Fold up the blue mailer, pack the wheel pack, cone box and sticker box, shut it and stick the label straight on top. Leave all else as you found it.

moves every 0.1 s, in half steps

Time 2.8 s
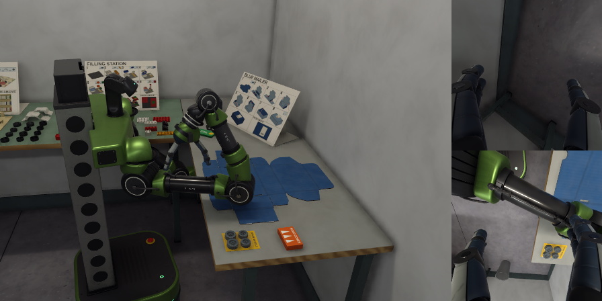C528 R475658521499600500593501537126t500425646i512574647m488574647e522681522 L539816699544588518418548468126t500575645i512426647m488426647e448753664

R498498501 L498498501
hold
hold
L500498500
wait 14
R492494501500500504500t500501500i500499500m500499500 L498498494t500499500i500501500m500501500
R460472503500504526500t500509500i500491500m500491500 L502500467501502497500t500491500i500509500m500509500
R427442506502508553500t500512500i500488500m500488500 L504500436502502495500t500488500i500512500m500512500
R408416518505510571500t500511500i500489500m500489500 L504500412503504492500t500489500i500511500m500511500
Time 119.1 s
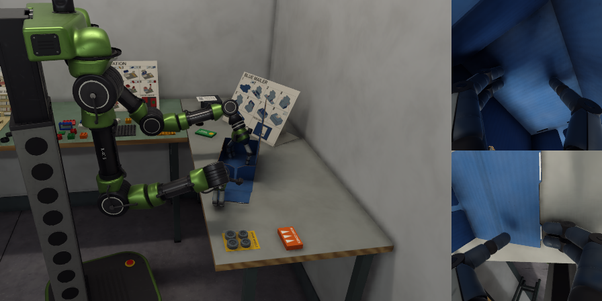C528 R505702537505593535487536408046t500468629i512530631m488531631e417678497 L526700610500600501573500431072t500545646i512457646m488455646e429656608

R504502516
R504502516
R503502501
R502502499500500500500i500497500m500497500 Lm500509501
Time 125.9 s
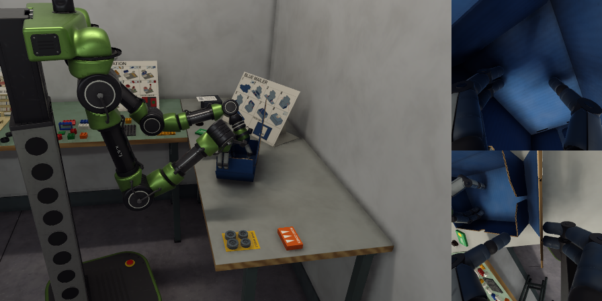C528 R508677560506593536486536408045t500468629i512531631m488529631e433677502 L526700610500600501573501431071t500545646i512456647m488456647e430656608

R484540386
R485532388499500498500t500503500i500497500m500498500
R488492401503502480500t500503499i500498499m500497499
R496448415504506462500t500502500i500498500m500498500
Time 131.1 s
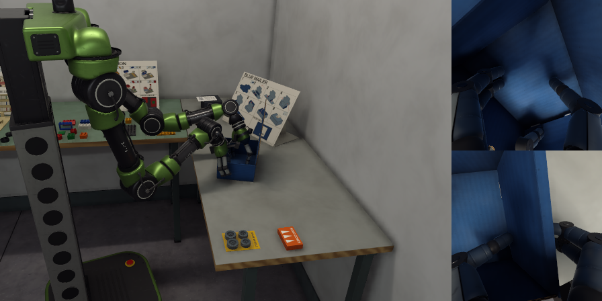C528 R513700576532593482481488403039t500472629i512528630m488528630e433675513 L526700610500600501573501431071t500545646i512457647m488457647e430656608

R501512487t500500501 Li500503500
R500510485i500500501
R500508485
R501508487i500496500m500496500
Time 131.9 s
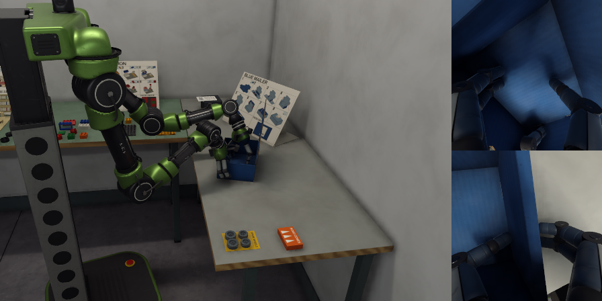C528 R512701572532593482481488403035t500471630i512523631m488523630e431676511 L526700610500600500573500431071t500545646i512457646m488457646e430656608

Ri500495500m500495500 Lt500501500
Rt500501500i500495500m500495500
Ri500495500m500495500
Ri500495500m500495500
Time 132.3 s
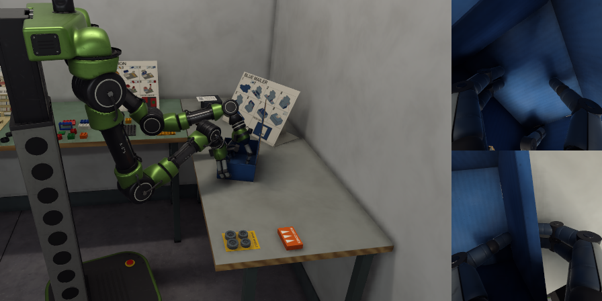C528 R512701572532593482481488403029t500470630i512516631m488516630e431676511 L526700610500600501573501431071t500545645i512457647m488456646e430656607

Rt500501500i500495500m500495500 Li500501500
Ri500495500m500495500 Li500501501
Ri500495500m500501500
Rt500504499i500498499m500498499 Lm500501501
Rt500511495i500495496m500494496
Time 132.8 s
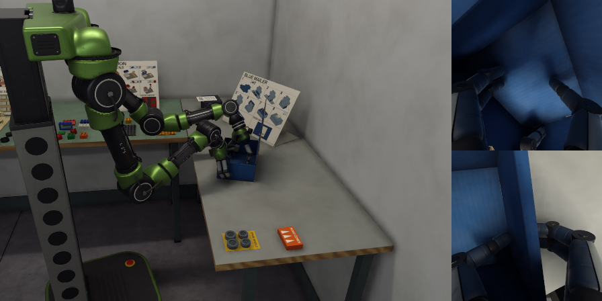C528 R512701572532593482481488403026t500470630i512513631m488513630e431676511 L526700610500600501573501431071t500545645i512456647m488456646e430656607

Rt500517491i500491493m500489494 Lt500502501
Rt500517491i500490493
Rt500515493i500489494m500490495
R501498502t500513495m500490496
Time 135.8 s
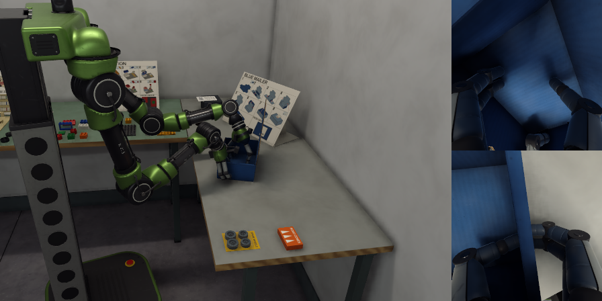C528 R513702571533593483481488403003t500487624i512507629m488507629e431676510 L526700610500600501573501431072t500545645i512457646m488456646e430656608

R501532508
hold
Li500498501
hold
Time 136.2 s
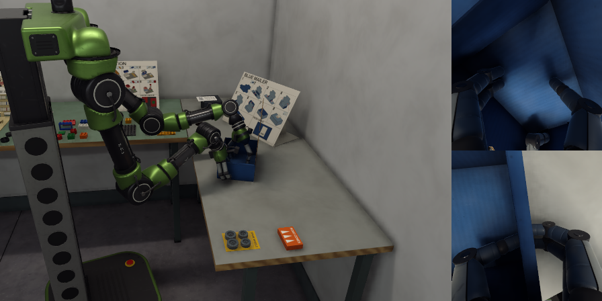C528 R513703571533593483481489403003t500488623i512507629m488508629e431676510 L526700610500600501573500431072t500545645i512457646m488456646e430656608

Lm500501502
hold
R502528506 L496538500t500504501m500500502
R508518499 L499528498
R514510492t500505499i500490496m500490496 L503518497i500497500m500500501
R516508491t500502500i500496499m500496499 L503516497
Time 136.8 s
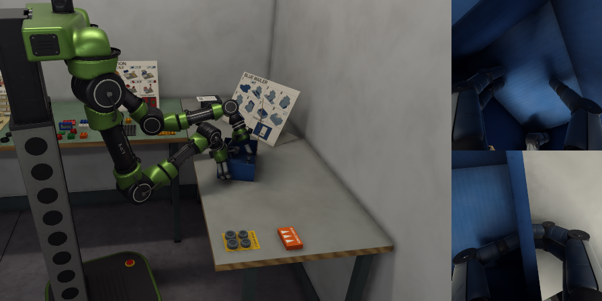C528 R513703571532593483481488402003t500487624i512507629m488507629e431676510 L526700610500600501573501431071t500545646i512457647m488457647e430656608

R514508492t500499500i500501500m500501500
Rt500498500i500502500m500502500 Lt500503500i500499500
Rt500497500i500503500m500503500 Lt500499500i500502500m500501500
Rt500497500i500504500m500504500 Lt500495500i500505500m500504500
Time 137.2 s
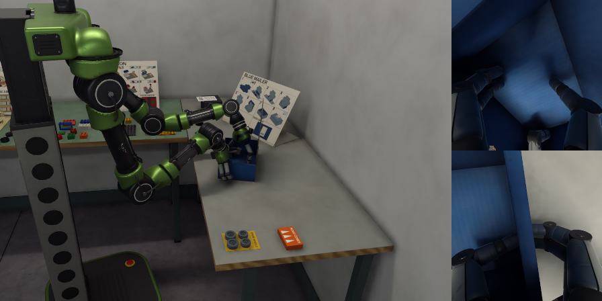C528 R514703571531593482481487403008t500484624i512509630m488509630e431676510 L527700610499600500573501432073t500545646i512454647m488456647e430656608

Rt500488503i500514500m500514500 L497516499t500493500i500508500m500507500
Rt500485505i500514501m500513501 Li500506500m500506500
Rt500485505 Lt500496500m500505500
Rt500495503 Lt500498500i500502500m500503500
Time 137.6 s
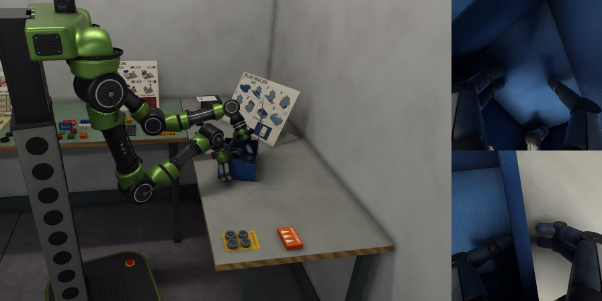C528 R515703570532593482481488403033t500472627i512522630m488522630e431676510 L527700610500600501573501431068t500543646i512458647m488457647e430656607

Rt500497503m500502500 Lt500499500i500501500m500502500
Lt500500499m500501500
Rt500498503m500501500 L496510500t500501500i500499500
R500504500 L496472500
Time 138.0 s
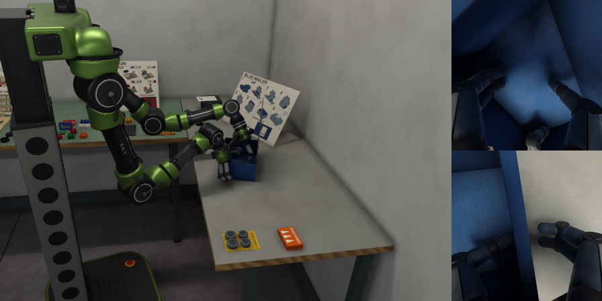C528 R515703570532593482481488403035t500472629i512524631m488524630e431676510 L527700610499600501573501431068t500544645i512459646m488458646e430656607

R500496500 L497428497500500500500m500499500
R497458499 L497386497500500496500t500501500i500498500m500498500
R497412499 L493370494500498489500t500501500
R497374499499498498500t500501500 L471382481501494471500
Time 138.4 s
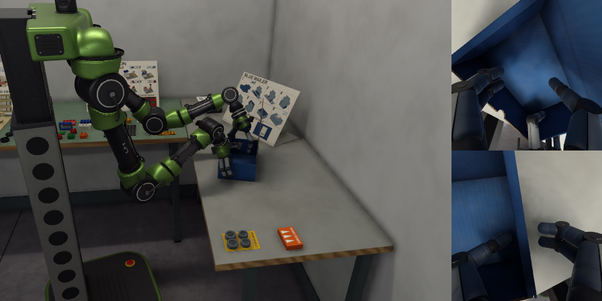C528 R515694570532593482481488403037t500470631i512524631m488524630e433676511 L527682609503600501573498432071t500545645i512457646m488456646e431655607

R501364491498496494500t500505499 L445404464504492455500
R510386459494488485500 L415438444501494454500
R522414422488482475500 L398466429500498463500
R533446390482480471500 L394494420497502477500
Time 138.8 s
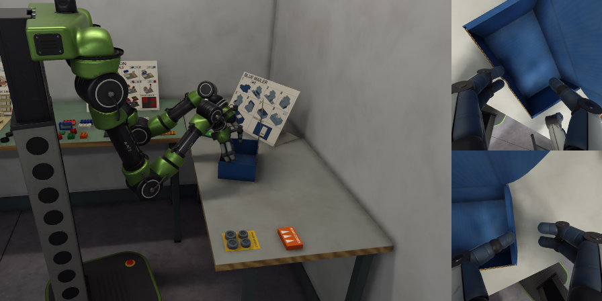C528 R518676562542589482488486402032t500474630i512524631m488524630e437674514 L514671600528596502573481434071t500545645i512456646m488456646e416666603

R541464376480484471500 L397510414497506488500
R543478371477486475500 L401522415497508497500
R543484371473488476500 L405528413496510501500
R541486371471488477500 L410532409497512508500
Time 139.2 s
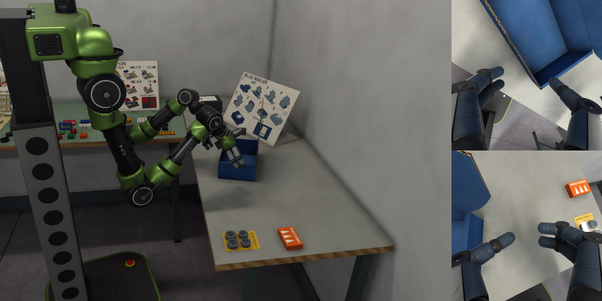C528 R525672543555580476493476403032t500475630i512524631m488524630e433676507 L499674587531595500569477432071t500545645i512456646m488456646e398674598

R541486371469488478500 L414536405496516512500
R541488371468488480500 L422536402498518516500
R540488370467486481500 L430540397499520520500
R538488370465486482500 L443538391501522523500
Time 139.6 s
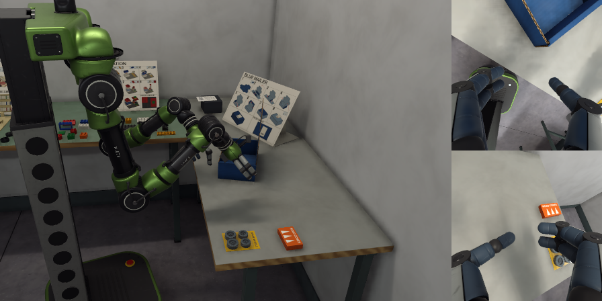C528 R533669521566568468497460408032t500475630i512524631m488524630e430677502 L486680570523597496564482425071t500545645i512456646m488456646e390676595

R538488368463484483500 L460538385505522528500
R538484370459482484500 L485534381506520532500
R538482368457480485500 L505528384510518535500
R536480369454476486500 L511516416506512526500
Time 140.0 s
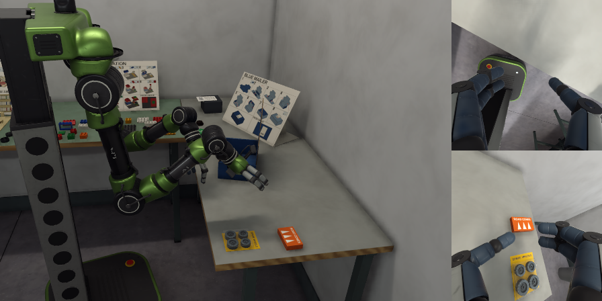C528 R540666498576553462501441420032t500475630i512524631m488524630e429677498 L481687550505600498556496418071t500545645i512456646m488456646e397674589

R533478368451472485500 L506506457503506514500
R529470370446468485500
R522466379445466487500
R514472417459474490500
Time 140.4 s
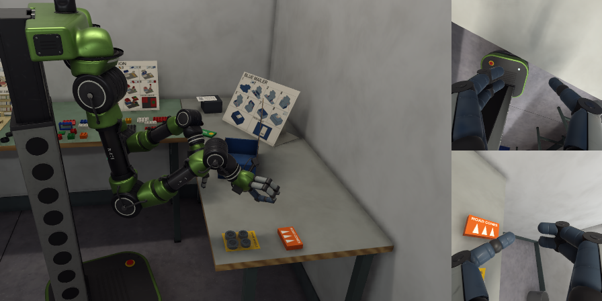C528 R547662476587535465508420441032t500475630i512524631m488524630e429677495 L482688544499600500554501416071t500545645i512456646m488456646e402672586

R506486457
R502494488 L500500500
hold
hold
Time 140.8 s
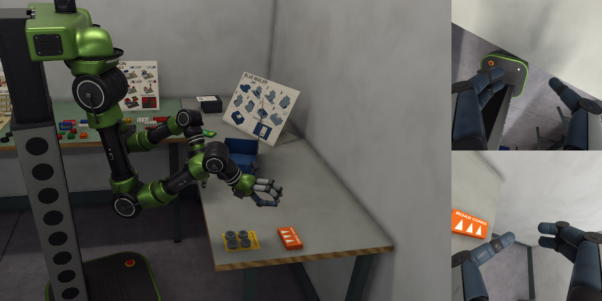C528 R548660470590530467510414450032t500475630i512524631m488524630e430677494 L482688544499600500554501416071t500545645i512456646m488456646e402672586

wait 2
R496498501
R494496500
L496498501
hold
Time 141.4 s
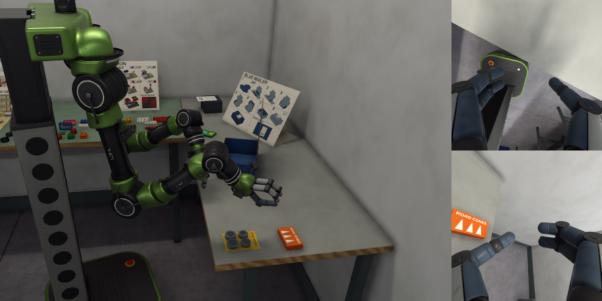C528 R548660470590530467510414450032t500475630i512524631m488524630e430677494 L482688544499600500554501416071t500545645i512456646m488456646e402672586

hold
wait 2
R496492501 L498494501
R496480501e500482500 L498482501e502482499
R496464501e500466500 L498466501e502466499
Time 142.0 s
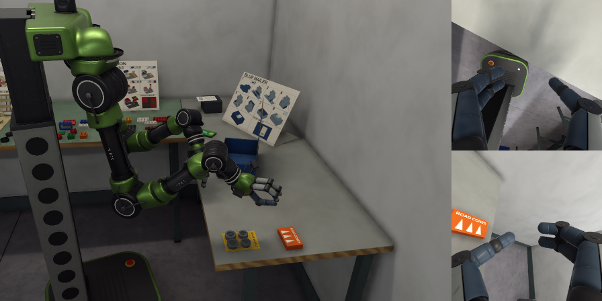C528 R547659470590530467510414450032t500475630i512524631m488524630e430677494 L482687544499600500554501416071t500545645i512456646m488456646e402672586

R498448501e502452499 L498450501e502450499
R496438501e506448500 L496438501e504446499
R498434501e508446499 L496436501e506446498
R498440501e506446500 L498440501e504446499
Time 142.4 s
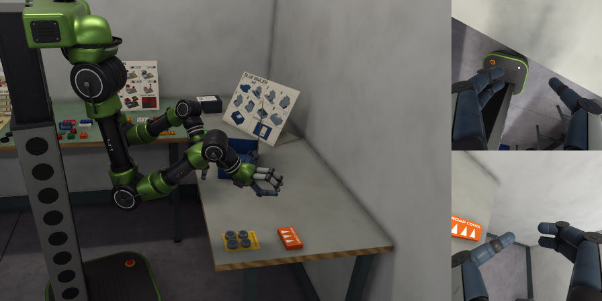C528 R547651470590529467510414450032t500475630i512524631m488524630e431668494 L482679544499600500554501416071t500545645i512456646m488456646e402663585

R498446501e502448499 L498446501e502446499
R496448501e500448500 L498448501e502448499
R496446501e500448500 L498448501e502448499
R496448501e500448500 L496448501e500448500
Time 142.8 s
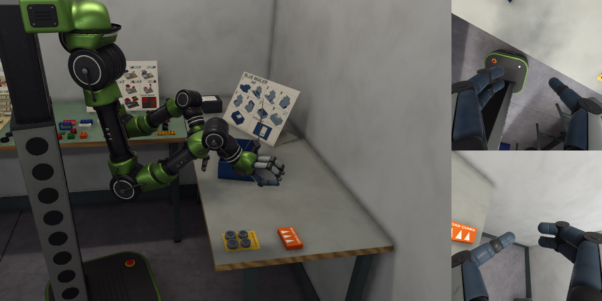C528 R547640470590530467510414450032t500475630i512524631m488524630e431659494 L482668544499600500554501416071t500545645i512456646m488456646e402654585

R498446501e500448500 L496448501e500448500
R498446501e500448500 L496446501e502448499
R496446501e500448500 L498448501e502448499
R496448501e498448501 L498450501e502448499
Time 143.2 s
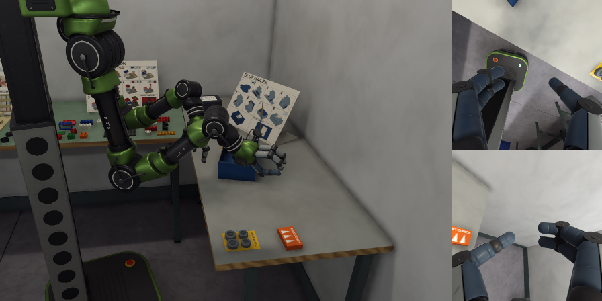C528 R547631470590530467510414450032t500475630i512524631m488524630e431650494 L482659544499600500554501416071t500545645i512456646m488456646e402645585

R496456501e494448502 L498458501e498448501
R498470501e493460503 L496470501e496460501
hold
hold
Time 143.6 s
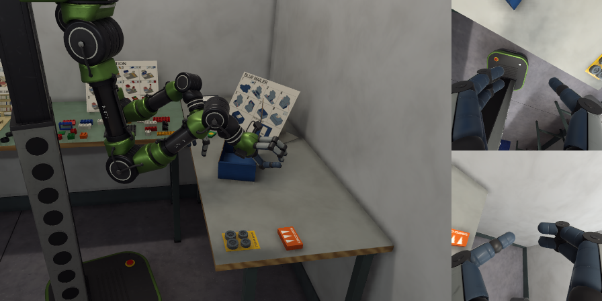C528 R547626470590530467510414450032t500475630i512524631m488524630e430643494 L482654544499600500554501416071t500545645i512456646m488456646e401638586

L498498501
hold
hold
hold
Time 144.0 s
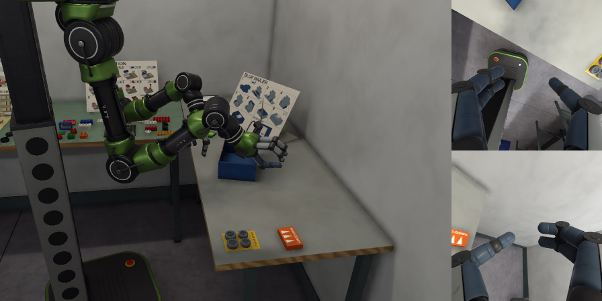C528 R548626470590530467510414450032t500475630i512524631m488524630e430643494 L482654544499600500554501416071t500545645i512456646m488456646e401638586

B502498497
B509492486
B520483470
B530473454
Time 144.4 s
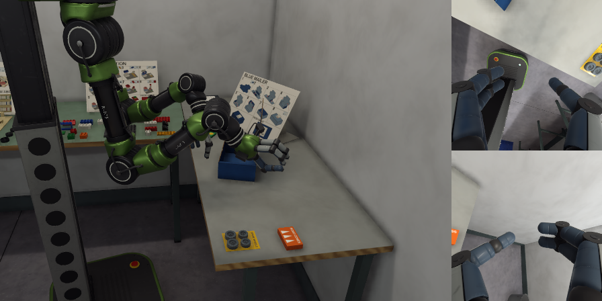C528 R547624463588529463507414449032t500475630i512524631m488524630e433643490 L486653539499600499551500414071t500545645i512456646m488456646e408638583

B538465442
B544459432
B547456427
B546456428
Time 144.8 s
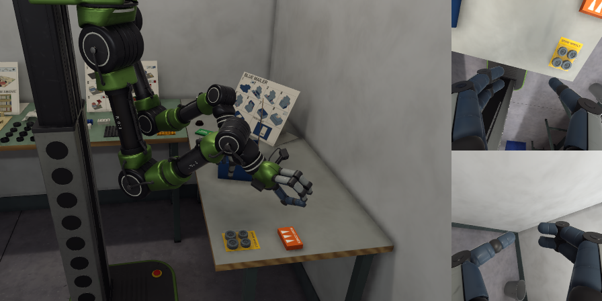C528 R555626423580530448498414449032t500475630i512524631m488524630e445643472 L508654510499600500534500406071t500545645i512456646m488456646e438638568

B542459433
B536465441
B529473454
B519483470
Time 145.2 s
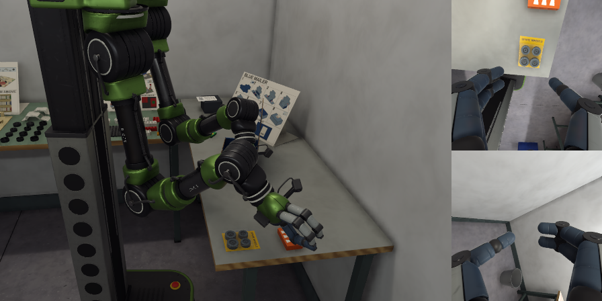C528 R552626383569530434489414449032t500475630i512524631m488524630e452643454 L521654477499600501517501401071t500545645i512456646m488456646e461638549

B509492486
hold
hold
hold
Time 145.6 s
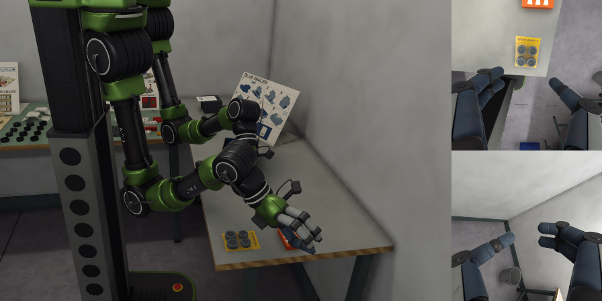C528 R550625382569529433488414450032t500475630i512524631m488524630e453643451 L521653476499600500515500401071t500545645i512456646m488456646e464638547

hold
hold
hold
hold
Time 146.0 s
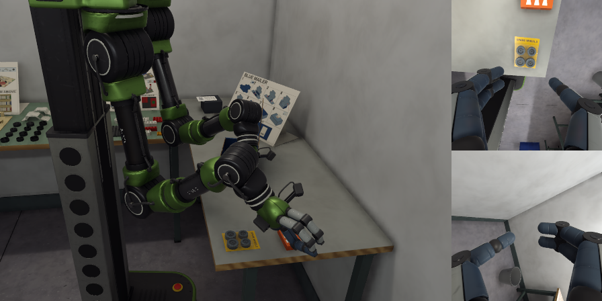C528 R551626381568530433488414450032t500475630i512524631m488524630e453643451 L522654475499600500515501401071t500545645i512456646m488456646e465638546

hold
hold
hold
hold
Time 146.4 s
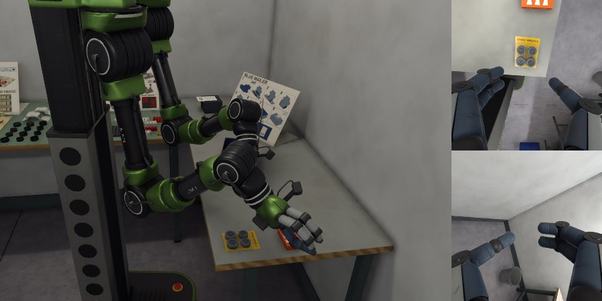C528 R551625382568530433488414450032t500475630i512524631m488524630e453643451 L521653476499600500515500401071t500545645i512456646m488456646e465638546

R498498501
Lt500502501i500498501m500498501
Lt500509502i500491502m500491502
R497498503 Lt500520502i500483502m500483502
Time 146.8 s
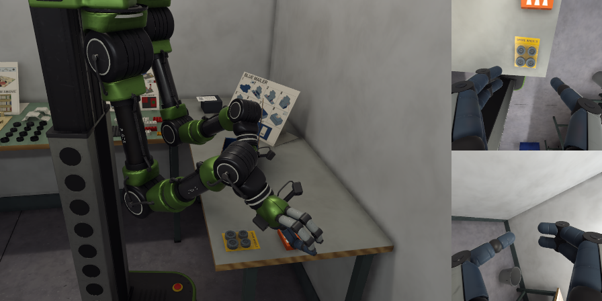C528 R551626381568530433488414450032t500475630i512524631m488524630e453643451 L522654476499600500515501401078t500548646i512453647m488453647e465638546

Lt500525500i500475500m500475500
Lt500518499i500482499m500482499
Lt500512498i500487498m500487498
hold
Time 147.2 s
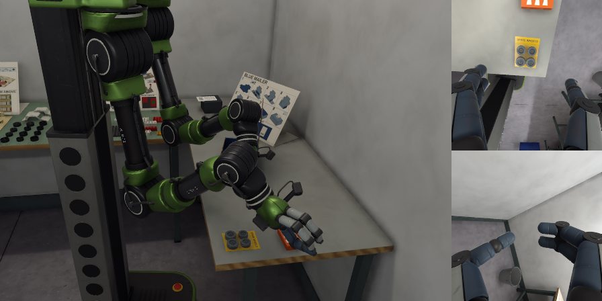C528 R551626381568530433488414450032t500475630i512524631m488524630e453643451 L522654476499600500515501401126t500573646i512430648m488429648e465638546

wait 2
Rt500498501i500502502m500502502
Rt500487511i500513511m500512511
Rt500469517i500531517m500531517
Rt500459514i500538514m500538514
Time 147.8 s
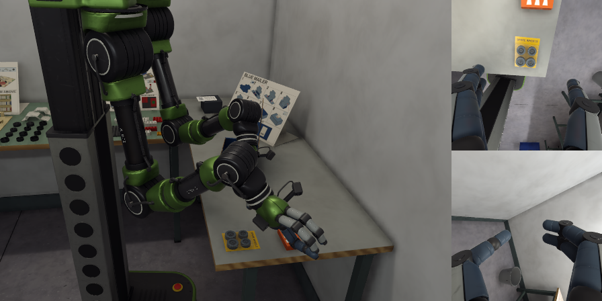C528 R551626381568530433488414450060t500461641i512538642m488537642e453643451 L522654476499600500515501401126t500576646i512427647m488426647e465638546

Rt500465505i500532506m500532506
Ri500517500
Rt500491498i500511498m500511498
hold
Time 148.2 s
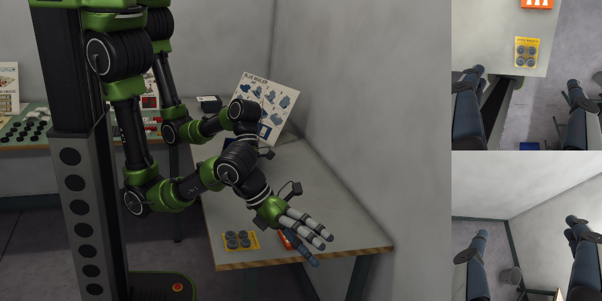C528 R551626381568530433488414450126t500426646i512570648m488570648e453643451 L522654476499600500515501401126t500576646i512427647m488426647e465638546

Rm500504499
Rt500508500i500491500m500492500 L497518503t500491500i500508500m500508500
R499496503t500512500i500488500m500488500 L498552505t500488500i500511500m500512500
Rt500511500i500489500m500489500 L498584505t500489499i500511499m500511499
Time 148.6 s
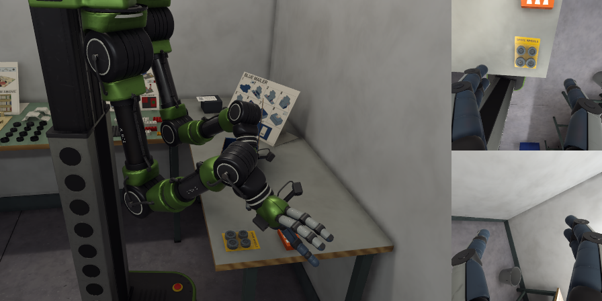C528 R551626381568530433488414450116t500432646i512565647m488565647e453643451 L522656476499600500515501401117t500568646i512434647m488434647e464638547

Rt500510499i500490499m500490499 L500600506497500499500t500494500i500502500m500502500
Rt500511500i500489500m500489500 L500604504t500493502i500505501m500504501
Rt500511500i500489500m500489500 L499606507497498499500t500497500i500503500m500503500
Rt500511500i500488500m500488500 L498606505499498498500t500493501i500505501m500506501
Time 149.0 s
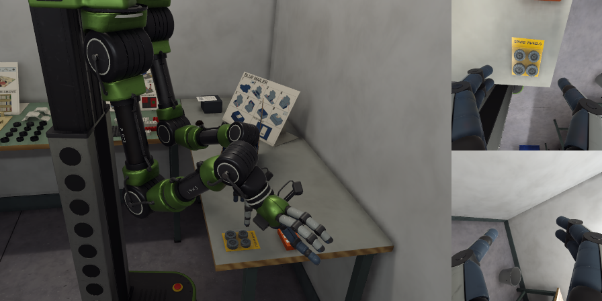C528 R551625381568530433488414450090t500446646i512552647m488552647e453643451 L522674476499600500515500401102t500559647i512440648m488440648e459640552

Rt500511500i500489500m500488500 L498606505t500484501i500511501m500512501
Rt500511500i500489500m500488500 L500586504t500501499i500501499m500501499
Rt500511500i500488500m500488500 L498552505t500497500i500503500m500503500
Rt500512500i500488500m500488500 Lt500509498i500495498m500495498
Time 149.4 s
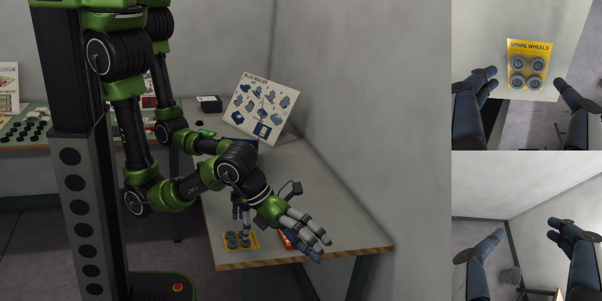C528 R551625381568530433488414450063t500459646i512539647m488538647e453643451 L522690477499600500516500401091t500554647i512445647m488446647e457641554

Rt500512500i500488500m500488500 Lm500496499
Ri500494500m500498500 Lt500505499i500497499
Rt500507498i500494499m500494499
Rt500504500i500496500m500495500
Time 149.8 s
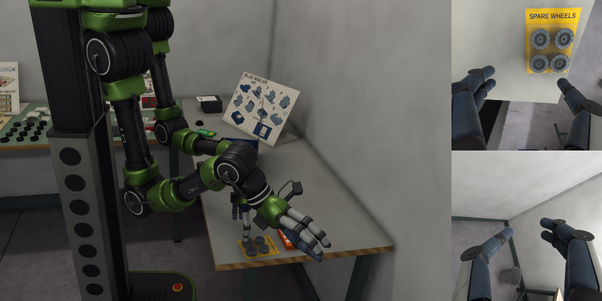C528 R551625381568530433488414450042t500471645i512529647m488530647e453643451 L522690477499600500516500401099t500559646i512442646m488442647e457641554

Rt500507498i500494499m500494499
Rt500516496i500488497m500488497
Rt500503499i500497499m500497499 L510490494499498498500
Rt500496502i500503501m500502501 L530478484499494496500
